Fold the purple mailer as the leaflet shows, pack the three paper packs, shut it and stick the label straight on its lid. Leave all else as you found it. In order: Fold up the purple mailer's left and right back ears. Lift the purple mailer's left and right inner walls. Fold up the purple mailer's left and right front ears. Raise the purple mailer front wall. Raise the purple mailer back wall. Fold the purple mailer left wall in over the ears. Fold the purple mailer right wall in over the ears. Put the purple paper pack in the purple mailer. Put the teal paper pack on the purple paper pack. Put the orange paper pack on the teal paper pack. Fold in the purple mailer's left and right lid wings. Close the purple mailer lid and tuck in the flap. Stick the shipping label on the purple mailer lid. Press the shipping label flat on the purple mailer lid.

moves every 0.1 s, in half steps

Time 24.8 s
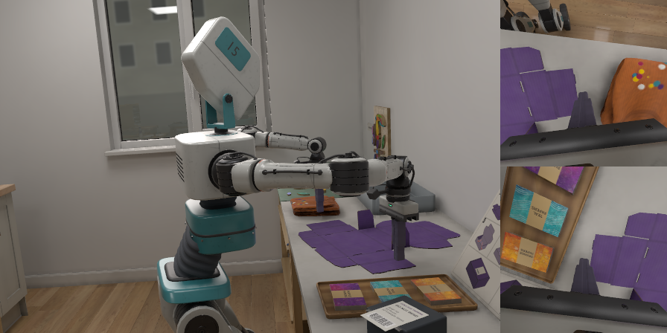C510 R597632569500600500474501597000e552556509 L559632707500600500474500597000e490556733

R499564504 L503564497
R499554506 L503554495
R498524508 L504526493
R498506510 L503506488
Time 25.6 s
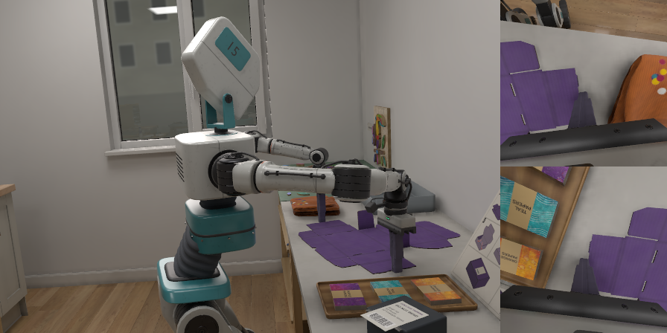C510 R596642571500600499474502597000e554561512 L560642704500600501474499596000e493560732

R498486510 L502486490
R498476510 L502476490
R497470512 L503472488
R497470512 L503470488
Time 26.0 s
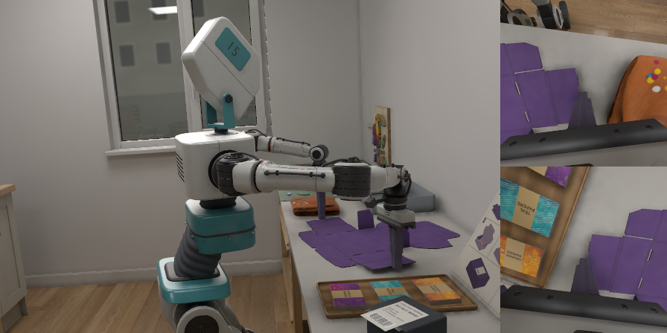C510 R596638572501600498474502597000e553559512 L560638704499600502474498597000e493559732

R498474508 L502474492
R501490496 L499488504
R504508484 L496508516
R504528484e496506491 L496528516e492506506
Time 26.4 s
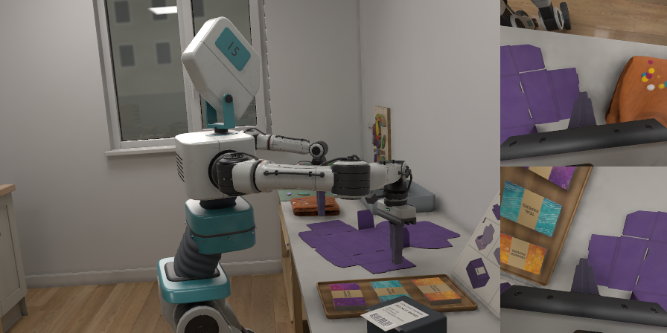C510 R596636571500600499474501597000e553559511 L560636705500600500474500597000e491558733

R502538492e500508500 L498540508e500508500
R500532500 L502530500
R499516504 L501516496
R499504504 L501506494
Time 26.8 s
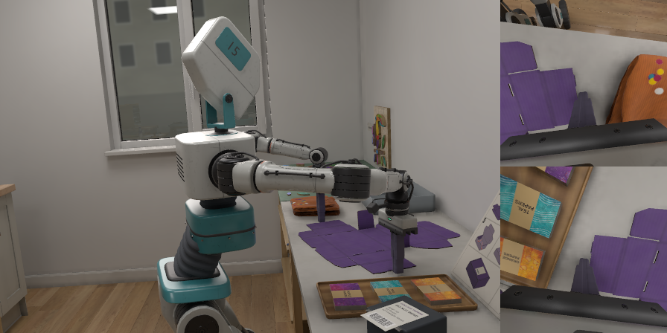C510 R596642570500600499474501597000e553560511 L560642706500600500474500597000e492560732

R499502506 L501502494
R498502510 L501502490
R497500514 L502500486
R497494512 L503494488
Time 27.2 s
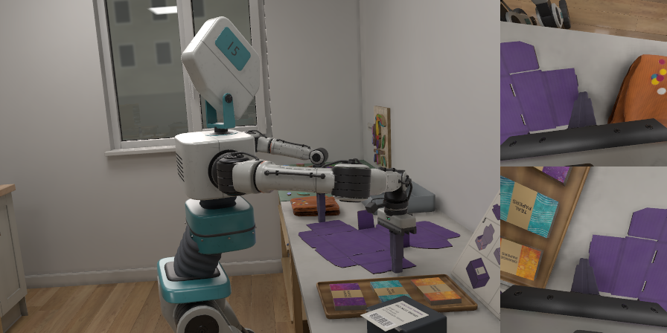C510 R596642571500600499474501597000e553560512 L560642704500600501474499597000e493560732

R498488508504500501500 L502488492496500499500
R498478510517500504500 L502478490483502496500
R497472512531500508500 L503472488469502492500
R497466514537500509500 L504466484463500491500
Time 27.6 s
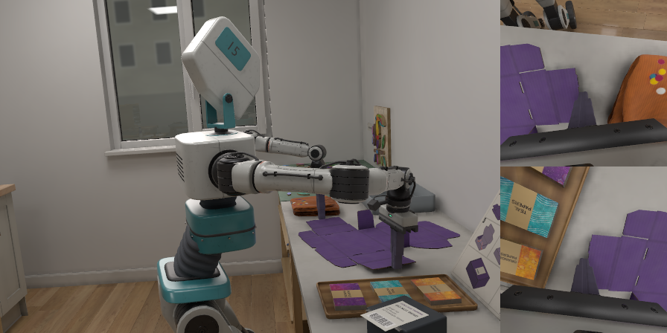C510 R596639572498600506474493596000e551561507 L560639704501600493474507596000e489560734

R496464517537500509500 L504464483464500489500
R495462521537500509500 L507462479464500489500
R494462523537500509500 L506462477463502491500
R494460525527500507500 L509460473473502493500
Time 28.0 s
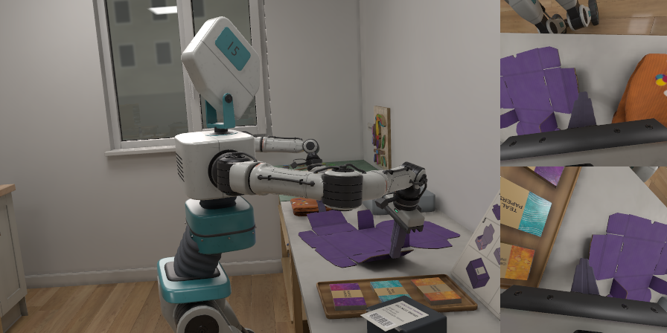C510 R595631575491593535476464590000e546562501 L561631701509593464476537590000e481562737

R493458529516500504500 L507460471484500496500
R492460533508498502500e507484506 L508458467
R491462537 L509462465e511482497
R491464537500500500500 L509464463
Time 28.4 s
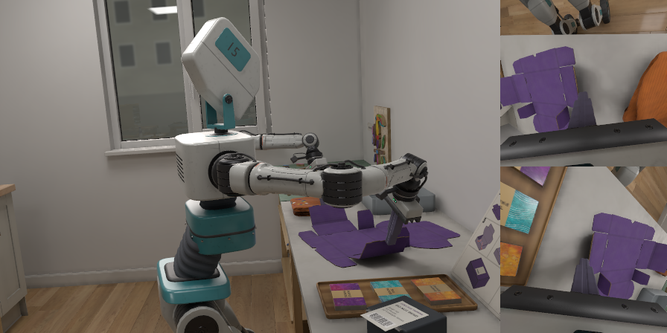C510 R594622581489590541476457587000e547559501 L563622695511590459476543587000e482560737

R488466538496500499500 L510466461504500501500
R487470542488500497500 L510470459512500503500
R489472545483500496500 L513472456519500505500
R488476547475500494500 L514476454525500506500
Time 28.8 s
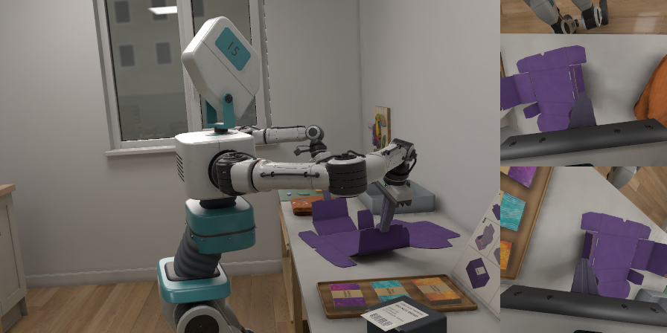C510 R591615590491594534476465590000e551555508 L565615686509594466476535591000e489555734

R490482539471500493500 L510482461529500507500
R501498494469500492500 L499498506529502507500
R514514444469500492500 L486514554529502509500e508480492
R522530421471500491500 L478532577529500509500e493490502
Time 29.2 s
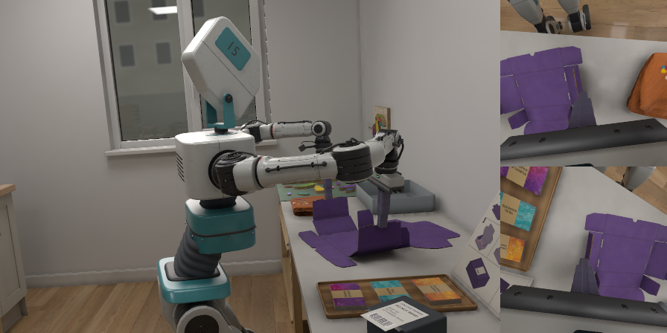C510 R591614589497599511474488596000e555550516 L565615687503599488475512596000e496550729

R517542416475500492500 L473540580525500506500e483498510
R491540415484500496500 L449538570516500504500e456508528
R459528419 L424528549
R428520441 L407520516
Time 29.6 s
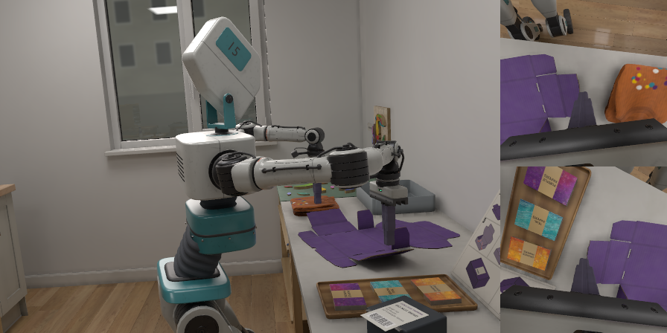C510 R589622571500600499474501597000e550552507 L554622702500600500475500597000e487551735

R409516467 L405516484
R410518498 L420520457
R419526525e497504495 L444526436
R442534557e527500534 L481534421
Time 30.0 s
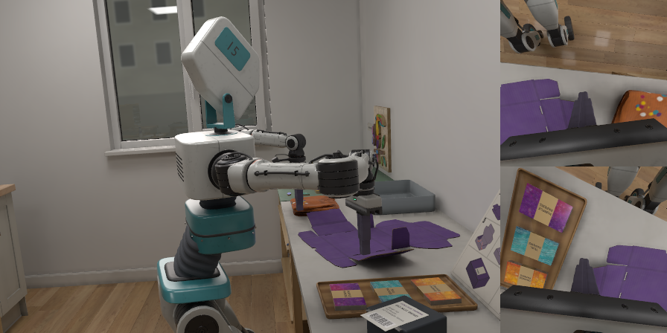C510 R571627569501600499474501597000e544554499 L537627694500600500474500597000e477553739

R464538576e544504561 L509536418
R484524554 L512526445
hold
R500498502
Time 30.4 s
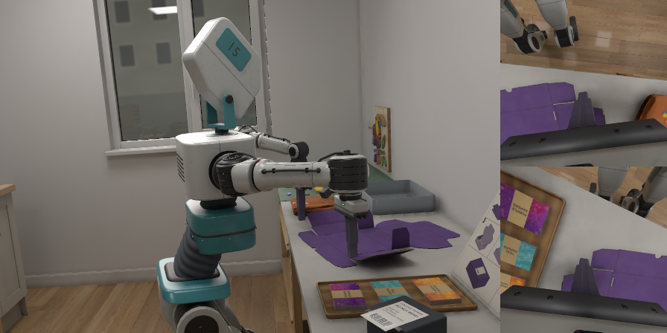C510 R566632580500600499474501597000e551554507 L538632682500600501475499597000e487555735

hold
hold
hold
R502522507 L504524493e509502496
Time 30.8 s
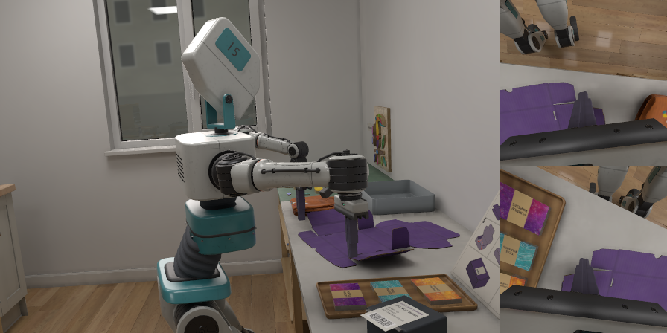C510 R566632580500600499474501597000e551555507 L538632682500600500474500597000e486555735

R503546511 L508546485
R501552511 L507550487
R500542508 L504540491
R498524510 L502524490
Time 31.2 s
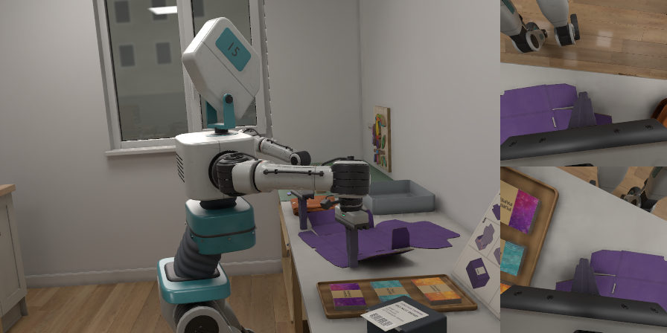C510 R566641582500600499474501597000e553559510 L539641680499600500475500597000e490558733

R497508512 L503508488
R497502514 L503502488
R497500514 L502500490
R497496512502498500500 L502496492
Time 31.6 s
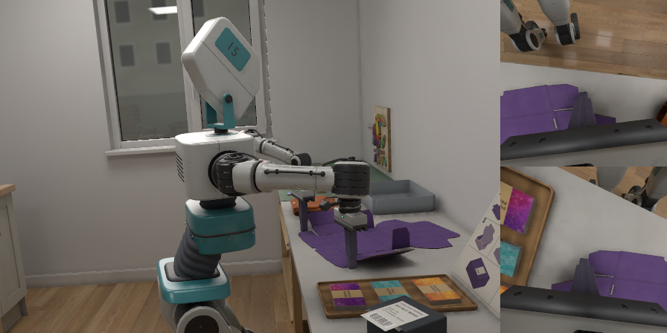C510 R566642583501600498474502597000e554559512 L540642678499600501474499597000e492559732

R497490512 L502490490498500500500
R497478512 L503478488
R497468514 L503470486
R496466517 L504466483
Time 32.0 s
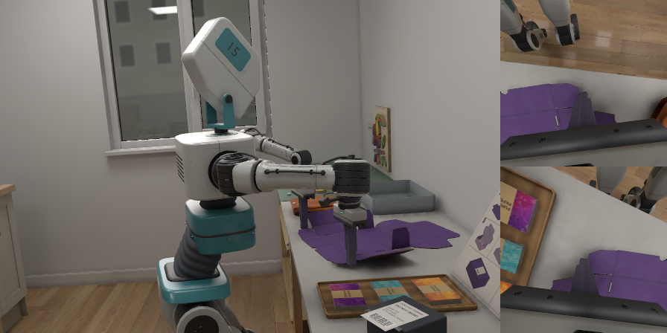C510 R566639584501600498474502596000e554558512 L540640678499600502474498596000e492557732

R495470519 L505468481
R495472521 L505472479
R496478517 L505480481
R500494498 L500496502
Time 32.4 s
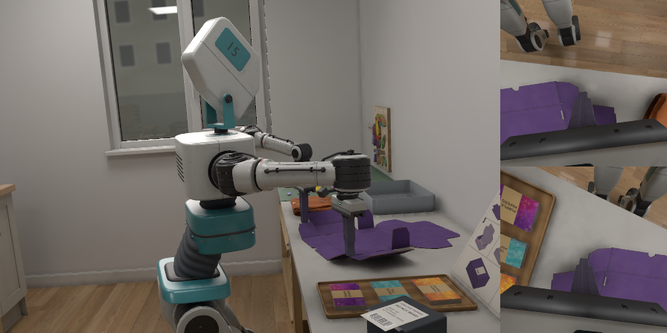C510 R565633586501600498474502596000e554555513 L541633676499600502474498596000e493555731

R506514477e486502474 L495514521e476504514
R506540475e489510479 L494538525e478510513
R503554488 L497554514
R499542504 L501542496
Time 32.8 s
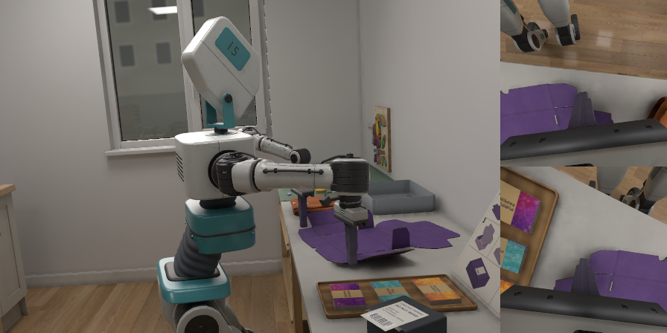C510 R566640582500600499473501596000e553558510 L540640679499600500474499597000e490557733

R496514517 L504514483
R495484519504500501500 L505486481496500499500
R494466523510500502500 L506468477490500498500
R492462533519500505500 L508462467481500493500
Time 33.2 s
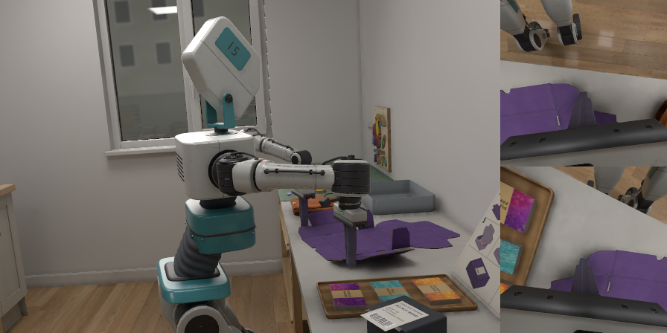C510 R565638585499600501474499596000e553558511 L540639677500600498474501596000e491557733

R489466543527500507500 L511466457475502492500
R486472554529500507500 L514472446471502493500
R482480562527500507500 L516478436471500493500
R486484554519500505500 L516482446481500495500
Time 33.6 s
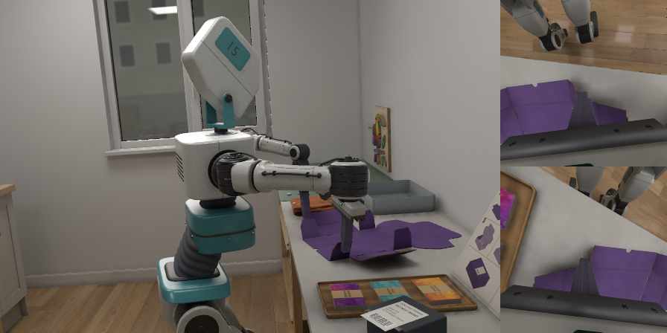C510 R563632595494598520474479594000e551559508 L543632667505598480474521594000e488558735

R486482548 L512484452490500498500e521496489
R488494547504502501500 L512496453496500499500e531494483
R489508545e520498536 L513508456e534502480
R488518538 L512518462e532504481
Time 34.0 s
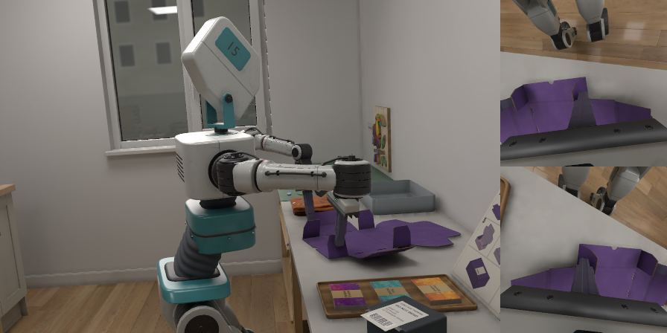C510 R560631605493597524475475594000e555558514 L546631657506597476475525593000e494558731

R491522535 L511524466e529510483
R493528529 L507528471e524512486
R495532521 L505530479
R497528514 L503528486
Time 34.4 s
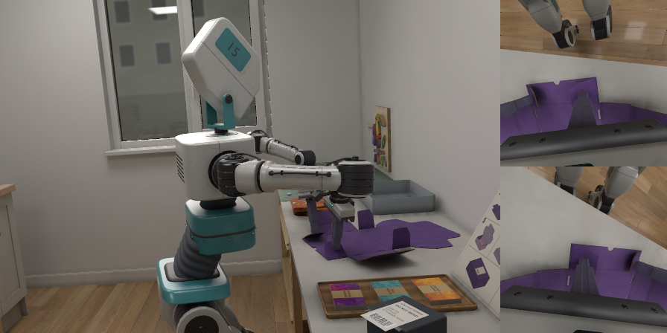C510 R558637611493597524475475594000e558561521 L547637650506597476475525593000e500560727

R498522508 L502522490
R499514504 L501512496
L500504498
hold
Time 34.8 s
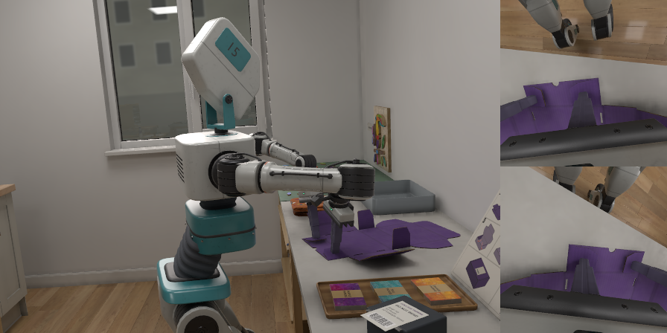C510 R558640612493597524475475593000e558563522 L548640649506597476475525593000e501562726

R500494500 L500496500
R502468492 L498470508
R504438484 L496438517
R507416471494500499500 L491416529506500501500
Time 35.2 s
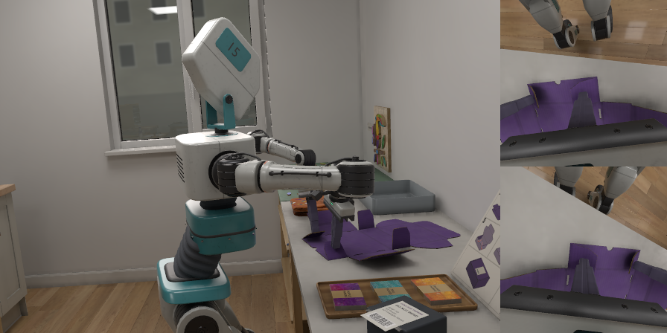C510 R558633611494597524475475593000e557560520 L547633651506597476475525593000e499559728

R509414463490496498500e491446485 L492412533510502502510
R509442473491484496500e497464497 L503440513507514496508
R505474489495470495510e502488509 L514472487501528490511
R502492499497462497508e505494514 L519488474497536487500
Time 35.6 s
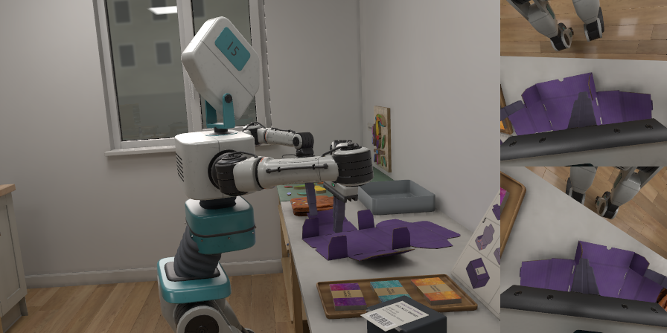C510 R560620605494598518463481591000e556552518 L548620653507597479486522597008e498552728

R502494499497460495524 L522490470498536485509
R502492499497462495500 L522490470500534485500
R502492499497462495532 L521492472498534485516
R502492499497462495500 L523496473498534485500
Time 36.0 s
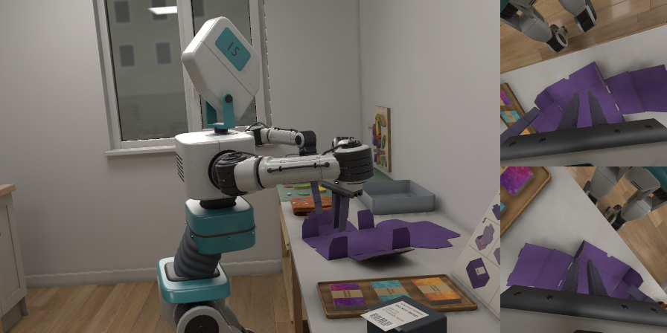C510 R560618605493599514437484576028e557551521 L552618647512596475515523596022e501553726

R502492499497462495532 L523498473498534485505
R505492497497464495500 L525498473498536485500e513502489
R505494497497464495517 L527502474498536485506
R505498497497462495500 L527506476498534485500
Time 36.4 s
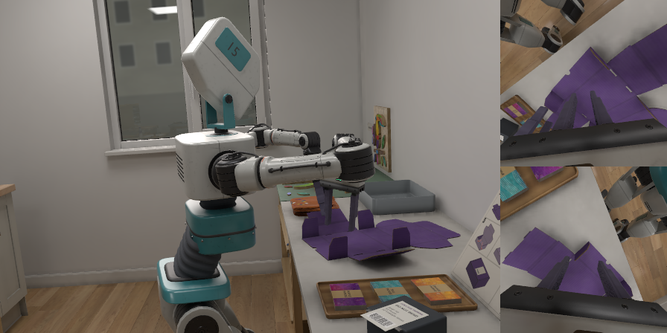C510 R561617604493599510418488556078e558551523 L558618641515594470542522588033e504554723

R507500498497462495518 L527508476498534485505
R505504497497462495500 L526508478498534485500
R504506499497466495500e502496507 L524506479497532487500
R502506499499478496500 L514506487498520491500
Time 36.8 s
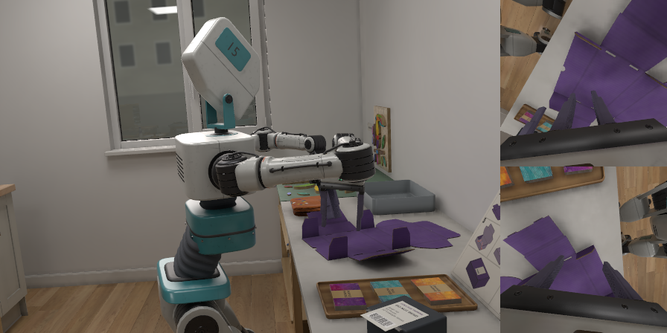C510 R562617604494600507406492533096e559551525 L563619637516592464563518575038e507558721

L505502495
R500500500500500500500
hold
R500500500500498500518 L502502499500502500506
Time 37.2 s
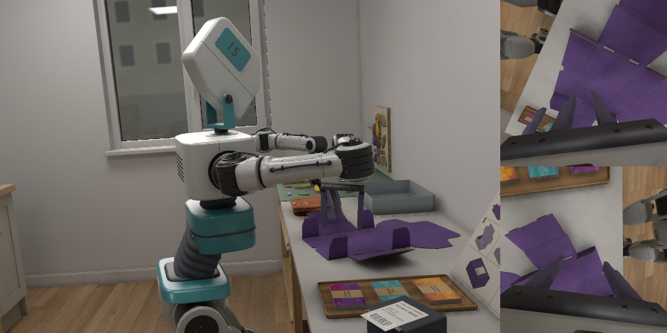C510 R563618604495600506404493527096e559551525 L564619635516591463568517571038e508558720

R502504500499484498500 L511504490500514494500
R502508499497470495532 L521508481499528487511
R502508499497464495500 L526510478498534485500
R502508499497462495500 L526508478498534485505
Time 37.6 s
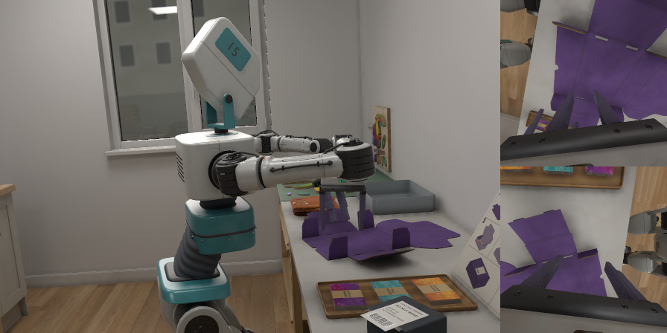C510 R563619604496600504400496509117e559551526 L568621632516590459580512558049e510561718

R504508499497462495500 L527508476498534485500
R504508499497462495500 L527508476498534485506e518508480
R504508499497462495500e502496509 L526508478498534485500
R502508500497466495500 L526508480499532487500
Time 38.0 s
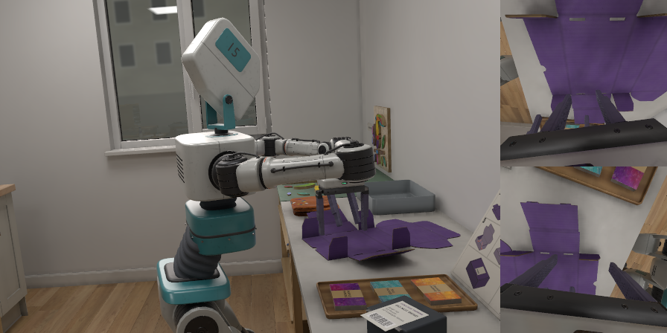C510 R564621603499600501401499483128e560552528 L573623628515588454592504538060e513563714

R502504500499478498500 L516506487498520491500
hold
L500498500500500498500
hold
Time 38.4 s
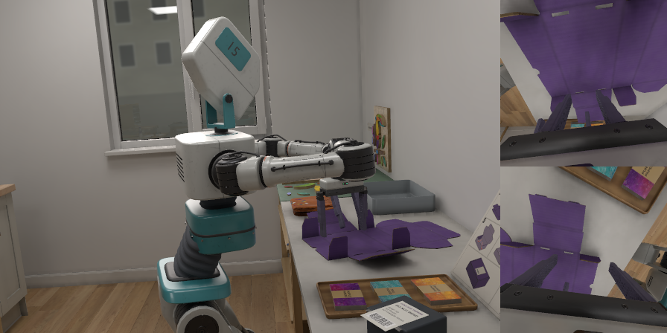C510 R564621603500600500405500470128e560552529 L576623625514587452596499526060e515565712

R500504500 L501506496
R500530502 L511538482
R501558504 L519570466
R503558503 L519578466
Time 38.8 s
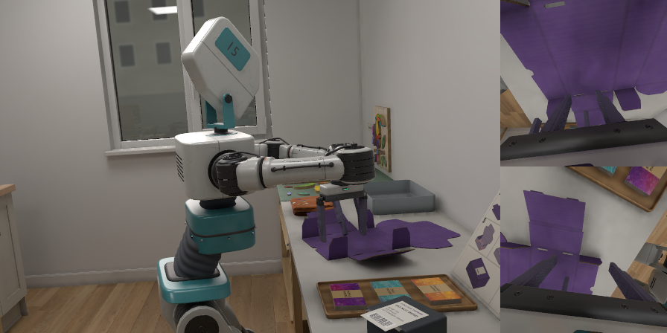C510 R564628604500600500405500470128e560555529 L578631621513587452596500526060e517569708

R505540503 L515564475
R506520501 L505546487
R506506501 L501532496
R510500502 L500522500
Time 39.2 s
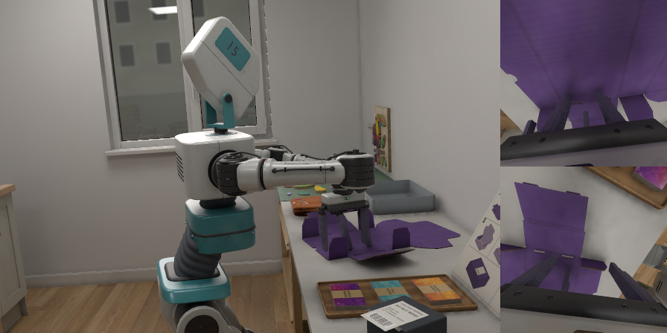C510 R565633604500600500405500470128e561558530 L580640618514586452596499526060e518574704

R516500504
R519494505500502498500
R524486504
R530476505503504497500
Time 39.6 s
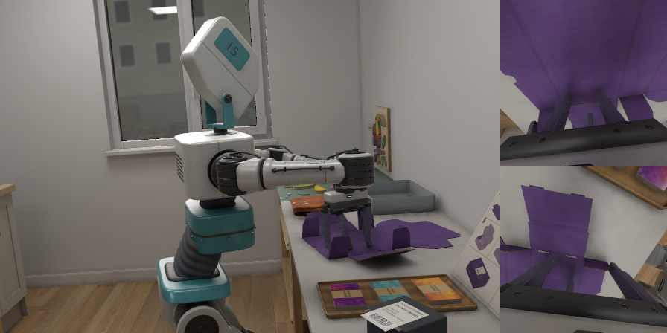C510 R568631605501600500404501471128e561557531 L580640618514586451596499526060e518575704

R535472507503506495500
R542474505502508492500e500480502
R547476504502512492500e500482502
R551480503502520492500e500486502
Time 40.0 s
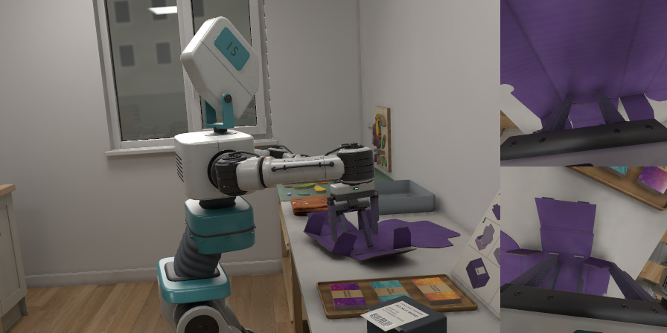C510 R574625606503600500403503477128e561554531 L580640618514586451596499527059e519575704

R551486503502524492500
R551494503502526490500
R548500504502526490500
R548508504501522490500
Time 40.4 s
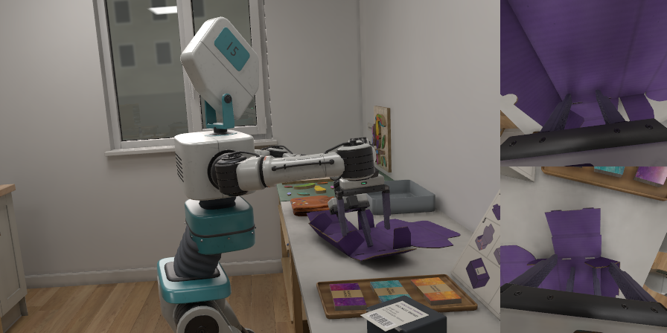C510 R583622606506600500400506494128e561553533 L580640618514586451596499527059e519575704

R546514506501520490500
R538518504500516492500
R529520499500510492500
R517518498500506494500
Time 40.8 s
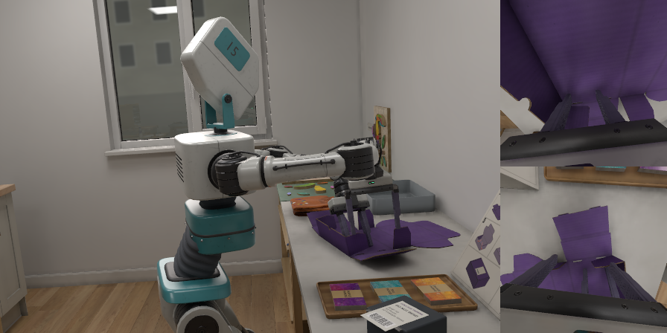C510 R591623607509600500401509505128e562553536 L580640618514586451596499527059e519575704

hold
hold
hold
L499476504502500500497
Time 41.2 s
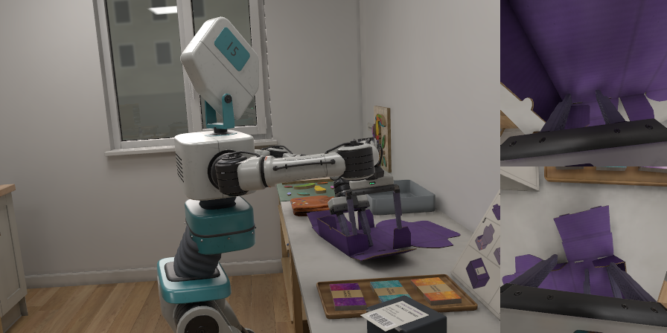C510 R591623607509600500401509506128e562553536 L580640618514586452596500527060e519575704

L499432510502498500492e501458513
L497398514e497440522
L480402514500500500491
L450430510500500502500
